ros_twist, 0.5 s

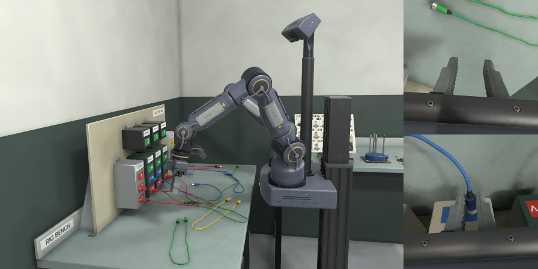R 640 -171 77, 36 0 -93, 0 100 0, 13. L 487 427 163, 20 9 -98, -42 91 0, 34. Base. Camera 142 1599 574, 19 -97 -16, -98 -19 -2

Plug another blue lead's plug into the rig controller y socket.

right_twist: {linear: {x: 0.027, y: 0.000, z: 0.001}, angular: {x: 0.00, y: 0.00, z: 0.00}}
right_gripper: {position: 0.000}
left_twist: {linear: {x: -0.002, y: 0.000, z: 0.001}, angular: {x: 0.00, y: 0.00, z: 0.00}}
left_gripper: {position: 0.034}
cmd_vel: {linear: {x: -0.001, y: 0.000}, angular: {z: 0.000}}
